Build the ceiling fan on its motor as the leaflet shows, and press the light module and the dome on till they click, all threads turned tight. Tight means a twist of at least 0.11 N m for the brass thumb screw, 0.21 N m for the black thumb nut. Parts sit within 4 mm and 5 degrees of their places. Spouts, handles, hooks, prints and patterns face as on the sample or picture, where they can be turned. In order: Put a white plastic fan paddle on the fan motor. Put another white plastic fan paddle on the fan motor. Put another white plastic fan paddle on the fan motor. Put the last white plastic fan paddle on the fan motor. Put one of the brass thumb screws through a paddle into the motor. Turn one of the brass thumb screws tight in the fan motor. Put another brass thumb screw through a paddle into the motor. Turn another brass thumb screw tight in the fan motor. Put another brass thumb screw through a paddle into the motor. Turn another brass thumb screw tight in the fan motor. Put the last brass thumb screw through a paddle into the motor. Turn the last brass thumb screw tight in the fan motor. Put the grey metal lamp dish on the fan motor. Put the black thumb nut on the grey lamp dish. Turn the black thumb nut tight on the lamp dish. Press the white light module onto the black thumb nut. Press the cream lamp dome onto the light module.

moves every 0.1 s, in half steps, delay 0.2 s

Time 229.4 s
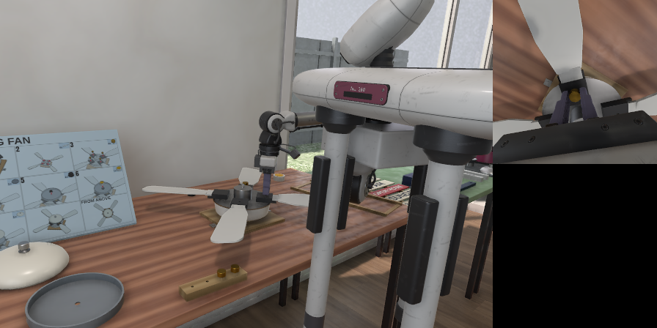C515 R520598534497600501475500403020e607537562

R496502500500622502500e490506506
R496502500502622502500e488510511
R496502502502622502500e487514513
R496502502500622502500e488506507
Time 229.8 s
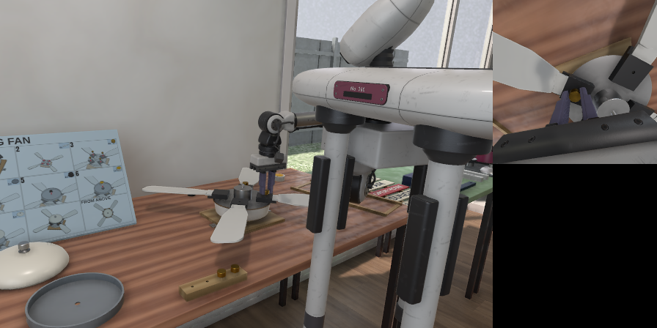C515 R520598534499600503409500459020e605537562

R498502502500614502510e490508506
R498502502502574502508e490508504
R498502502500522502500
R496502502500456502500
